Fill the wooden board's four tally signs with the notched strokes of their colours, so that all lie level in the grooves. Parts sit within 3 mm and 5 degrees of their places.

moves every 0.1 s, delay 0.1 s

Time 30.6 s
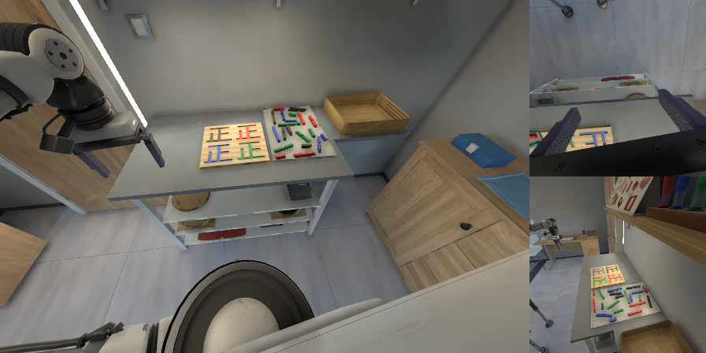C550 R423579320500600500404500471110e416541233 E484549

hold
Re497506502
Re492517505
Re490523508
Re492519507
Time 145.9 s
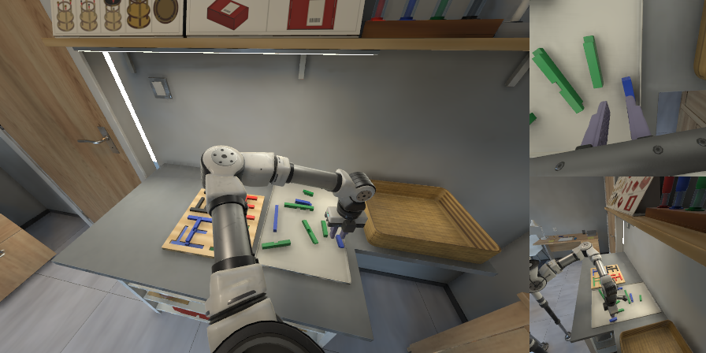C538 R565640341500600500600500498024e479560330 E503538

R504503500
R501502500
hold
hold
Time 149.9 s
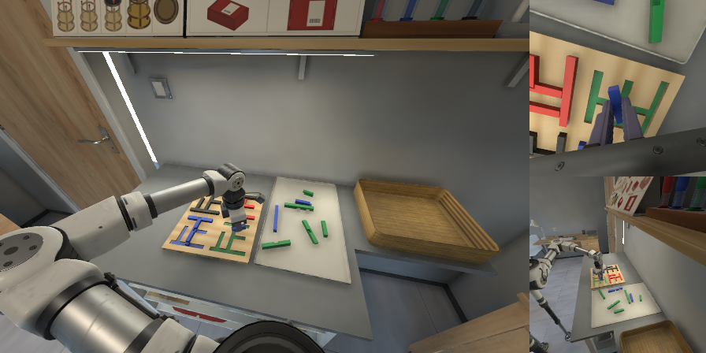C538 R476637346500600500534500406013e419564276 E503538

R437502504500524501500
R445504504500521501500
R460505503500516501500
R475505502500511501500
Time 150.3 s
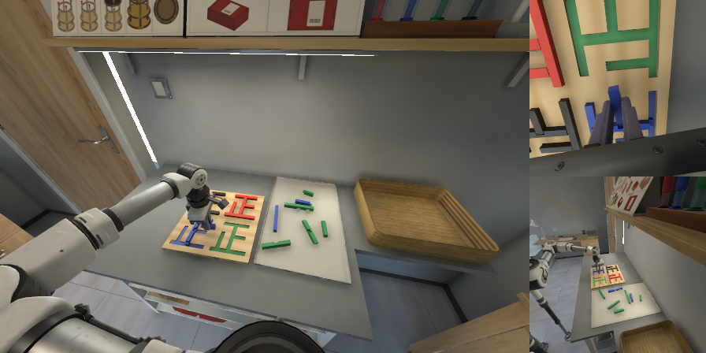C538 R446638348500600500495500400013e415568265 E503538

R488505502
R496506501
R500505500
R501503500
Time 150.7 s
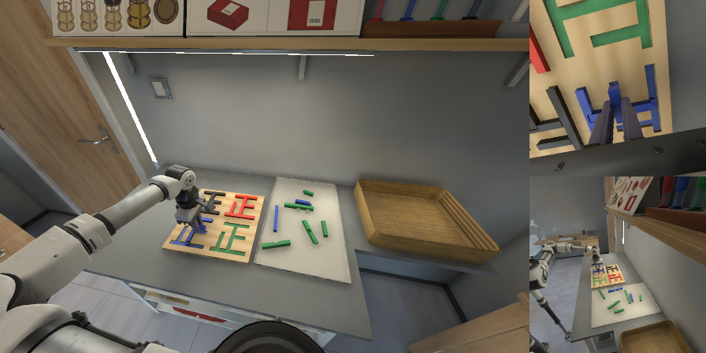C538 R439640349500600500485500401013e415569263 E503538

hold
hold
R500500500
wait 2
R500502500
R500503500
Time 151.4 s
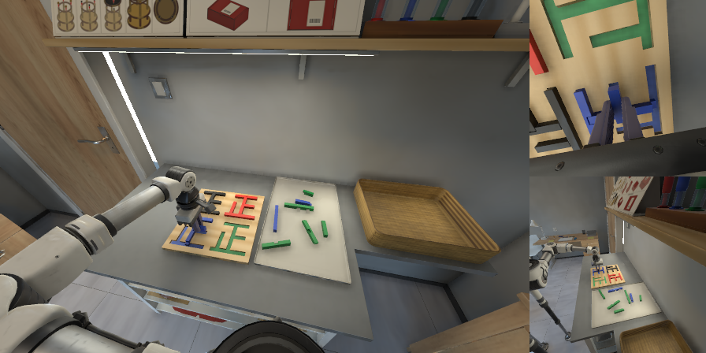C538 R439641349500600500485500401013e415570263 E503538

R500504501
R500505501
R499505500
R499505500
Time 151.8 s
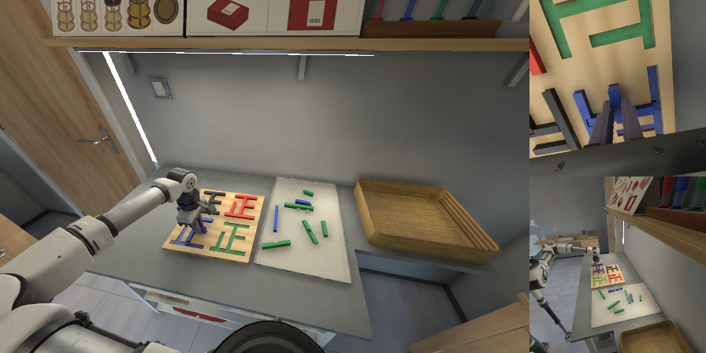C538 R439643349500600500485500401013e415571264 E503538

R499504500
R500504500
R500504500
R500504500
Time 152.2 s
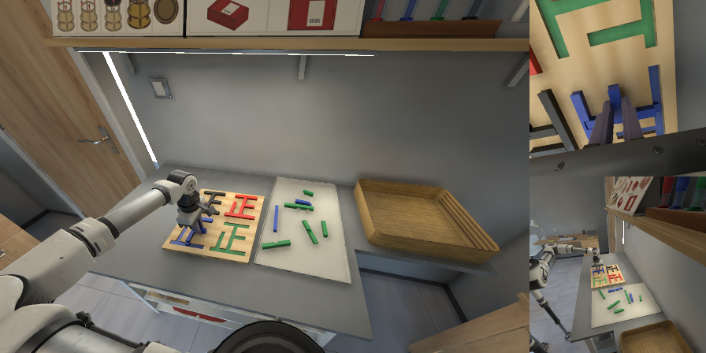C538 R439645349500600500485500401013e415572264 E503538

R500504500
R500504500
R500503500
hold
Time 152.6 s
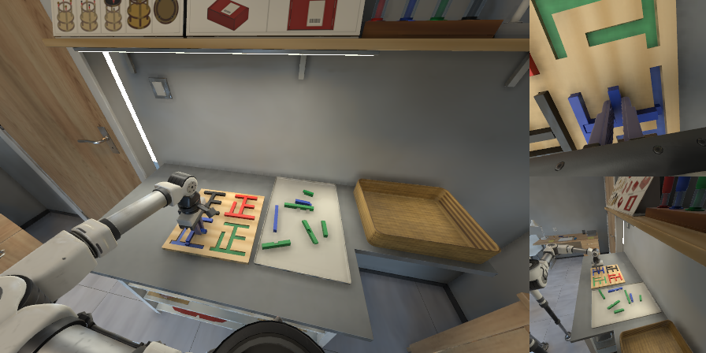C538 R439646349500600500485500401013e415572264 E503538

hold
R500500500500500500511
hold
hold
hold
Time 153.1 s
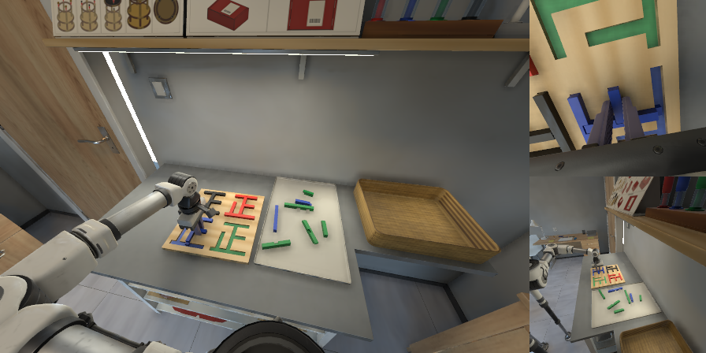C538 R439647349500600500485500401022e415573264 E503538

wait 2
R500498500
R500495500
R502491500
R505488499
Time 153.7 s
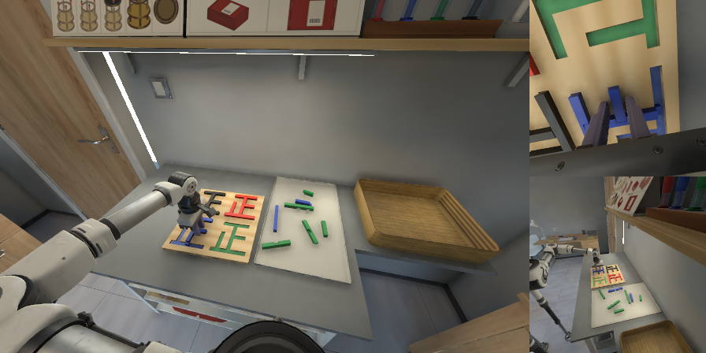C538 R439646349500600500485500401024e415572264 E503538

R513486497500498500500
R525487495500496500500
R539491493500495500500
R552496491500493500500e504498514
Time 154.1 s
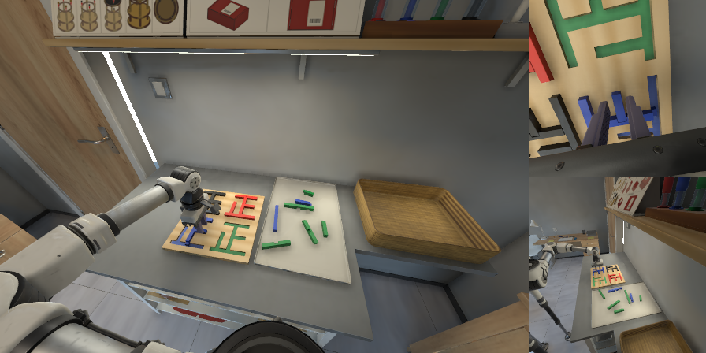C538 R445640348499600500488500401024e415569264 E503538

R559499490500492500500e505498518
R562500489500492500500
R563500489500492499500
R564500489500492499500
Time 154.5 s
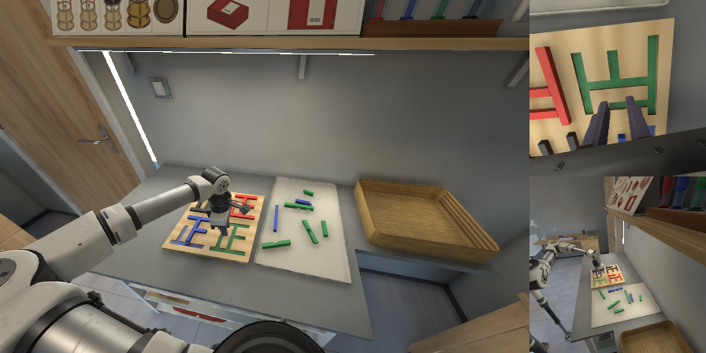C538 R469639344499600500499500400024e418566272 E503538

R563501488500492499500
R561502489500491499500
R554502490500492499500
R544503492500494500500
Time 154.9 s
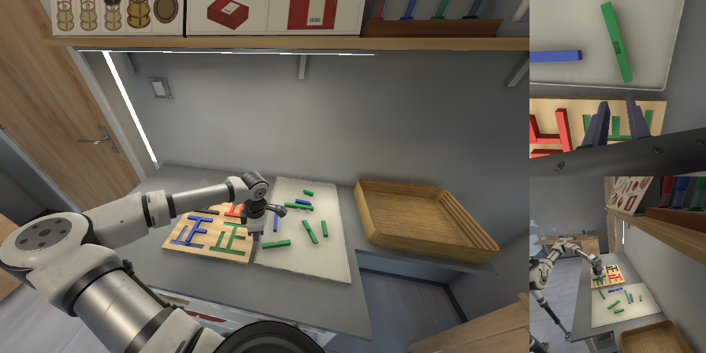C538 R496639340500600500511500401024e424565287 E503538

R531504494500496500500
R517504497500498499500
R507503499500499499500
R502503500
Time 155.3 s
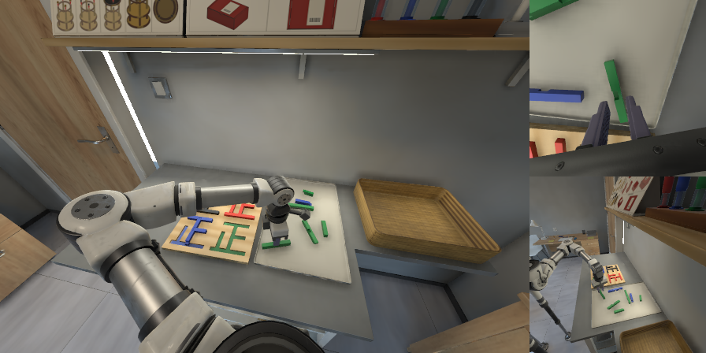C538 R510641337500600500518500402024e431564298 E503538

hold
hold
hold
R500506500e499507501
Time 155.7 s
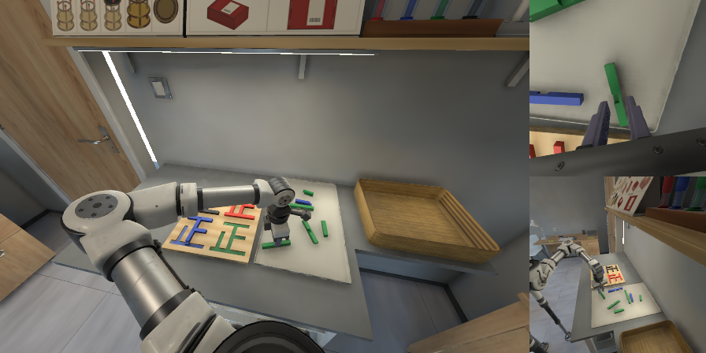C538 R510642337500600500518500402024e431565298 E503538

R501513501500501500500
R501516501
R500514501
R500508500
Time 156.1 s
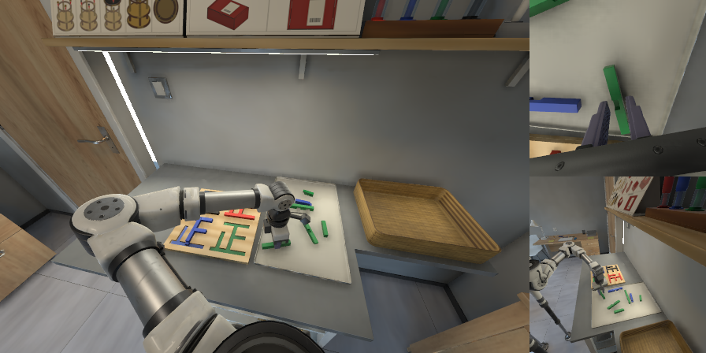C538 R511647337500600500517500401024e431568300 E503538

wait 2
R500500500500500500476
hold
R500501500
hold
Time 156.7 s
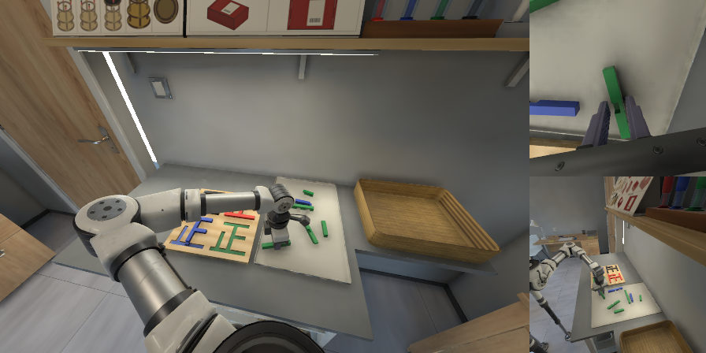C538 R511648337500600500517500401017e431569300 E503538

hold
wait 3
R500496499
R500490499
R499483500500498500500
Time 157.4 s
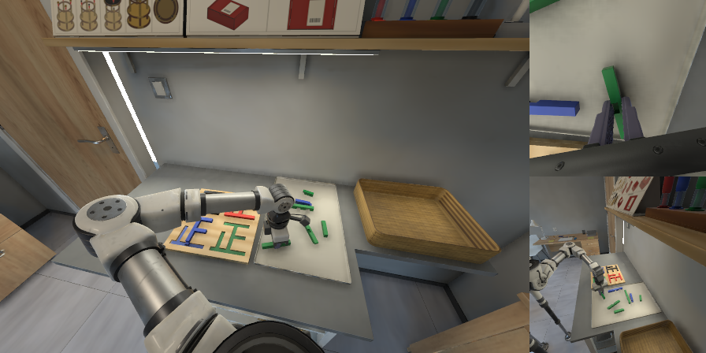C538 R511648337500600500517500401013e431569300 E503538

R497480502500494500500
R493480504500485500500
R488483506500475500500
R483490509500465500500
